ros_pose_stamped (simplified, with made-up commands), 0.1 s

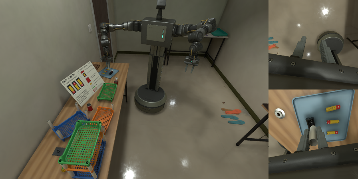R 453 -476 126, 0 0 -100, -1 -100 0, 18. L 577 415 335, 0 1 -100, -12 -99 -1, 36. Base. Camera 1655 310 943, -71 -26 -65, -35 94 1
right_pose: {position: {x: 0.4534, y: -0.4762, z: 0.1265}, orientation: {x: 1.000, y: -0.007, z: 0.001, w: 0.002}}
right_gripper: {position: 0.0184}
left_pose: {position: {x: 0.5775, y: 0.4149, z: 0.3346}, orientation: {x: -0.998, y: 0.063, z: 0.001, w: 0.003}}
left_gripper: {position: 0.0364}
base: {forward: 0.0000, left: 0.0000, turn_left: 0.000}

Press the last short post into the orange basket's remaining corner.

right_pose: {position: {x: 0.4525, y: -0.4768, z: 0.1267}, orientation: {x: 1.000, y: -0.007, z: 0.002, w: 0.002}}
right_gripper: {position: 0.0002}
left_pose: {position: {x: 0.5764, y: 0.4138, z: 0.3358}, orientation: {x: -0.998, y: 0.063, z: 0.000, w: 0.003}}
base: {forward: 0.0011, left: 0.0001, turn_left: 0.076}
